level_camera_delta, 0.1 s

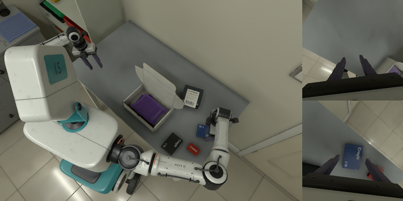R 333 1090 323, 0 100 0, -22 0 -98, 106. L -350 1006 718, 22 97 -10, 97 -21 9, 56. Base. Camera 1932, 0 90 43, 100 0 0

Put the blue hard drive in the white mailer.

R501520500500501500500 L500500500 B500500500
